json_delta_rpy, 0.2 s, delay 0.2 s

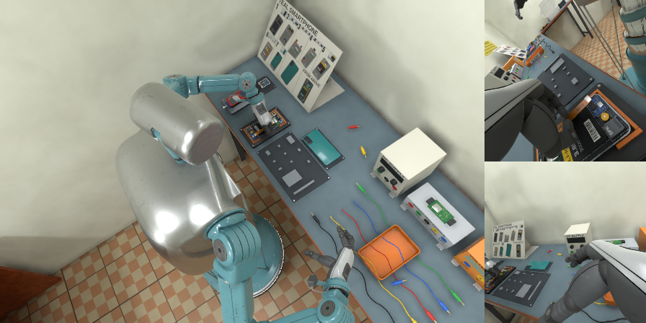R 268 -325 226, 0 82 -57, 100 0 0, 96, tips 15 -12 123, 21 106 124, 4 106 125. L 392 217 24, 0 -4 -100, 1 100 -4, 1, tips 18 -35 106, 18 -56 108, 7 -44 68. Base. Camera 98 -472 1224, 10 46 -88, 84 -52 -17

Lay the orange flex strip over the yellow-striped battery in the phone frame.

{"left": {"position": {"x": 0.6, "y": -0.1, "z": -5.1}, "rotation": {"roll": 0.0, "pitch": 0.0, "yaw": -2.0}, "grip": 0.00}}
